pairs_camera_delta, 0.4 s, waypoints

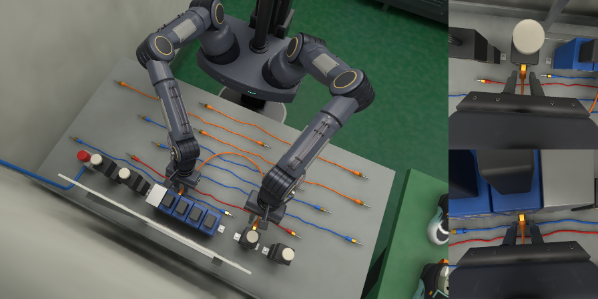R -155 147 1025, -18 66 73, -90 -41 15, 26. L 103 230 897, -17 65 74, -90 -41 15, 26. Base. Camera 1060, 0 -35 -94

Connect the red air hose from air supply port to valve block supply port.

R: position x=+4 y=-26 z=-31 rotation rx=+0.0 ry=+0.6 rz=+0.4 grip=+8 | L: position x=+9 y=-22 z=-21 rotation rx=+0.1 ry=+0.1 rz=+0.1 grip=+8 | base forward=+1 left=+0 turn_left=+0.0
